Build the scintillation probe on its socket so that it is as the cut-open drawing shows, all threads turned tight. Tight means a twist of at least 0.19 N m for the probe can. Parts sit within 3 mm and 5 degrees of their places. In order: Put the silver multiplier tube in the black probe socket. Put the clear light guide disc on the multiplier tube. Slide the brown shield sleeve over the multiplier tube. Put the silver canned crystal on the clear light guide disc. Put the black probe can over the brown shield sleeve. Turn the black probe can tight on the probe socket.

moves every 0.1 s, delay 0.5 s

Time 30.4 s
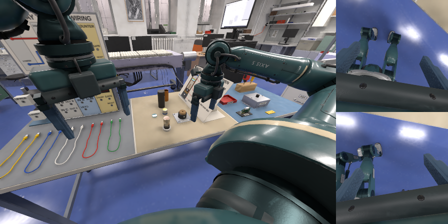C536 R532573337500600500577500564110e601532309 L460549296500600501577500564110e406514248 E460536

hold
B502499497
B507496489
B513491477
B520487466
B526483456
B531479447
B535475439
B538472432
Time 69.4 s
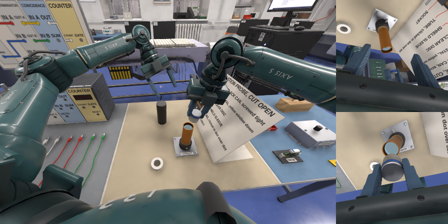C541 R522576323489599507599511494037e591536280 L496568353540588474586473543075e417535321 E518541

L498506503
L500502500
hold
R500500500
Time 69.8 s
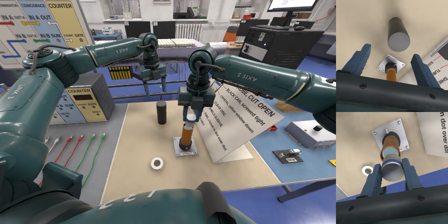C541 R520583325500600500600500493037e583537284 L484579367506600496589496545075e422532322 E518541

hold
R499501500
R499501501
R499502502500500499500
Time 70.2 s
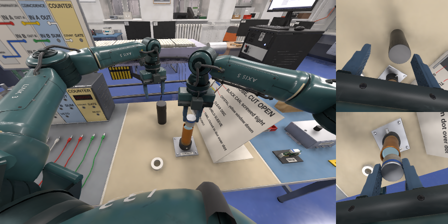C541 R520583324500600500600500493037e583537284 L482582369500600500589500545075e423532322 E518541

R499503503
R499504503501500499500
R499504503
R499505501
R500505500
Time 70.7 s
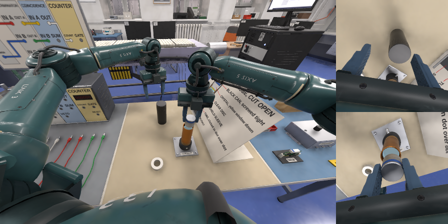C541 R519583325500600500600500493037e583537284 L482582369500600500589500545075e423532322 E518541

R500505500
R500505500
R500505500
R500505500
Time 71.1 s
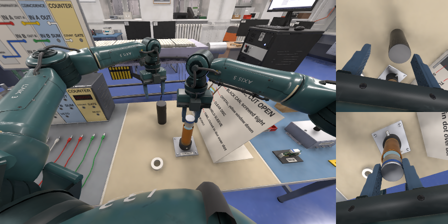C541 R519585326501600501600499493037e582538284 L482582369500600500589500545075e423532322 E518541

R500505500
R500505500
R500503500
R500502500
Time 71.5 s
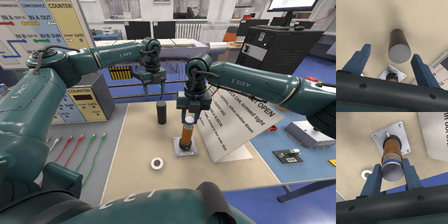C541 R519587326501600501600499493037e582539285 L482582369500600500589500545075e423532322 E518541

hold
hold
R500501500500500500523 L506501498
R500500500 L512503496
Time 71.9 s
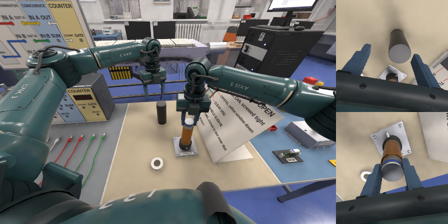C541 R519590326501600501600499493037e582540285 L482582369500600500589500545075e423532322 E518541

R501496500 L515504495
R501490499 L515505495
R504482496500499501500 L513505496
R508475492501498502500 L509505497
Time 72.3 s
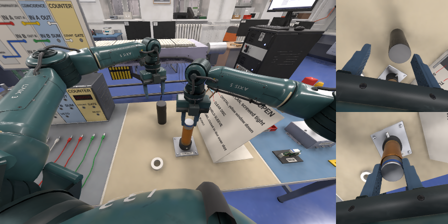C541 R519590326501600501600499493037e582540285 L482582369500600500589500545075e423532322 E518541

R515470486502498503500 L505503499
R521468480503497504500
R528471473503496505500
R532476469503495506500e543494470
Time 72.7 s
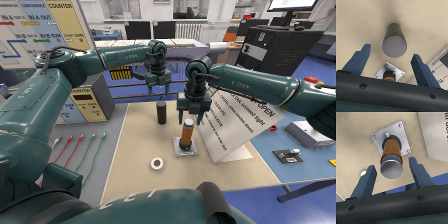C541 R519587326501600501600499493060e582539284 L489584367500600500589500545075e427533323 E518541

R535481467503494506500
R537485465503494506500
R537489464504495506500
R537493464504495506500
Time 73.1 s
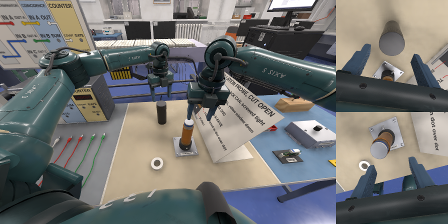C541 R527575319496600505600504497060e591535280 L491585367500600500589500545075e428533324 E518541

R534496467503496506500
R528498473502496505500
R520499481501497503500
R513500488501498502500
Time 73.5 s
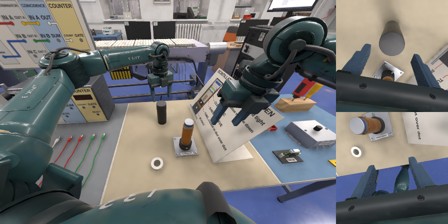C541 R542566304486599510599514506060e610534265 L490585367501600500589500545075e428533324 E518541

R507500494
hold
hold
hold
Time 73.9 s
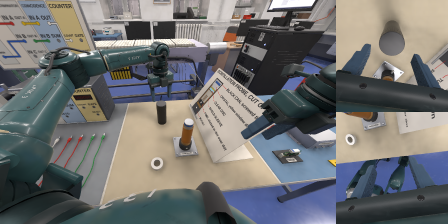C541 R555564291477596514597521513060e624539244 L490585367501600500589500545075e428533324 E518541

L500504500e500499500
L499509501
L499516502
L498523502500499501500
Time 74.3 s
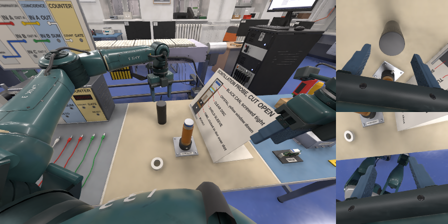C541 R558564289475596514596523514060e626540238 L490585367501600500589500545075e428533324 E518541

L499526501
L500526500
L500524500
L499520500500500500468
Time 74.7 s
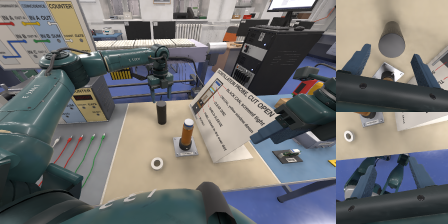C541 R558565289476596514596523514060e626540238 L490588367501600500589499545075e428534324 E518541

L500513500
L500507500
hold
hold
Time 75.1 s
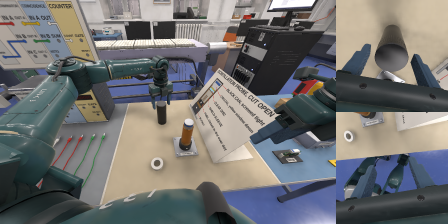C541 R558565289476596514596523514060e626540238 L490599367500600500589500546075e428538324 E518541

hold
hold
hold
L501497499500498500500
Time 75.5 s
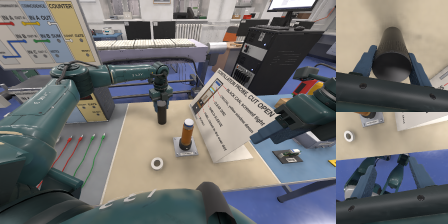C541 R558565289476596514596523514060e626540238 L490604367500600500589500546054e429541325 E518541

L502492497500493500500
L505485494500485500500
L507481490500477500500
L509478487500468500500e501485499
L511476485501461500500
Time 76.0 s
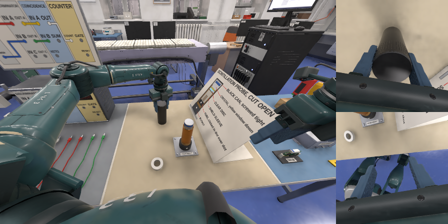C541 R558565289476596514596523514060e626540238 L490604367500600500589500546054e428541325 E518541

L512475484500457501500
L512475484500456500500
L512475484500455500500
L511475484500455500500
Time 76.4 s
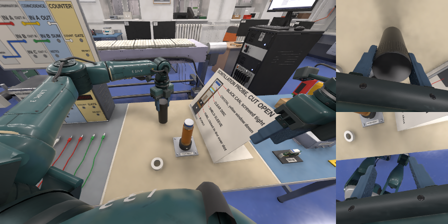C541 R558565289476596514596523514060e626540238 L492598364500600500573500569054e428539324 E518541

L511475484500455500500
L511476484500455501500e507481497
L511475485500455501500
L512475485501455500500
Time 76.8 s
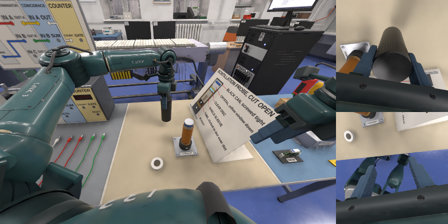C541 R558564289476596514596523514060e626540238 L497587357500600500517500598054e429532324 E518541

L512476484501456500500
L512476483500455500500
L512476483500455500500
L512477483500455500500e509479493
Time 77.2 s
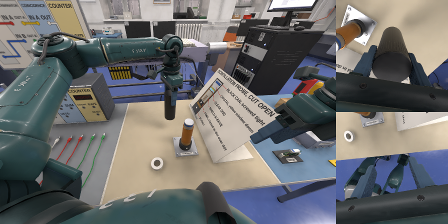C541 R558564289476596514596523514060e626540238 L502577350500600500451500587054e431525323 E518541

L513478482500455500500e510478491
L514480481500455500500e511479491
L515482480500456500500
L514485479500456500500
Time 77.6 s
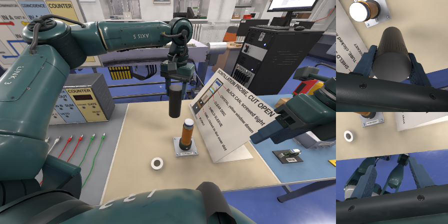C541 R558564289476596514596523514060e626540238 L507567343500600500408500538054e434518321 E518541

L514492479500459500500
L513498481500463500500
L510504486500472500500
L507507490499481500500
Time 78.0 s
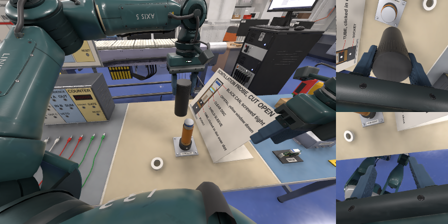C541 R558564289476596514596523514060e626540238 L512558335500600500404500472054e439509318 E518541

L504506495500490500500
L501505498500496500500
hold
hold
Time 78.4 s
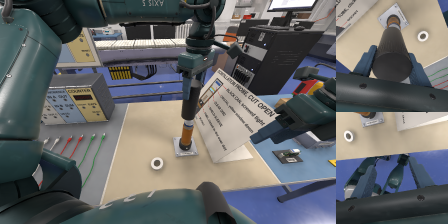C541 R558565289476596514596523514060e626540238 L518555326500600500435500424054e443502314 E518541

hold
L500500500
L500502500
L499504500501500500500
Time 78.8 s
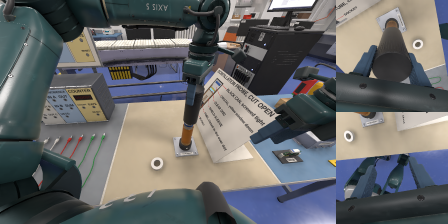C541 R558565289476596514596523514060e626540238 L519558324500600500446500416054e445502314 E518541

L499507500
L499511500
L499514500
L500515500
L500513500
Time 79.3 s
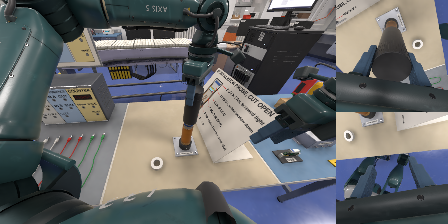C541 R558565289476596514596523514060e626540238 L519559324500600500446500416054e445502314 E518541

L500509500
L500505500
hold
L500500500
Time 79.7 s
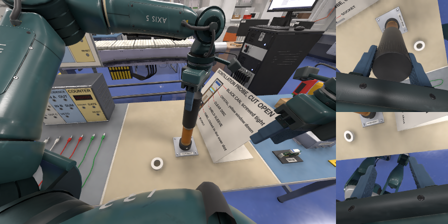C541 R558565289476596514596523514060e626540238 L519564324500600501446501416054e444503315 E518541

hold
hold
L500504500
L500510500
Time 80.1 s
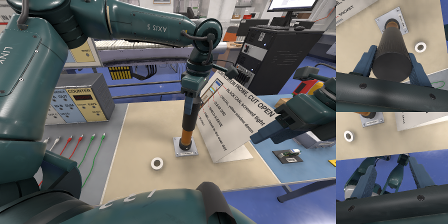C541 R558565289476596514596523514060e626540238 L519568324500600501446501416054e445505316 E518541

L500519500
L500525500
L500529500e504508504
L500530500
L500528500
L500524500
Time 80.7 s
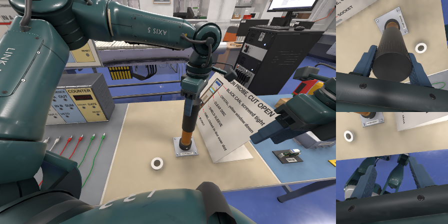C541 R558565289476596514596523514060e626540238 L519570324500600501446501416054e445506316 E518541

L500516500
L500508499501500500500
L500502500
L500500500
